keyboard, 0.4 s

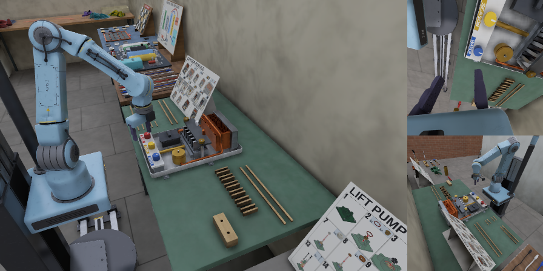R -243 569 874, 0 100 0, 61 0 79, 60. Base. Camera 772, -2 57 82, 100 3 0

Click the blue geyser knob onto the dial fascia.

esc
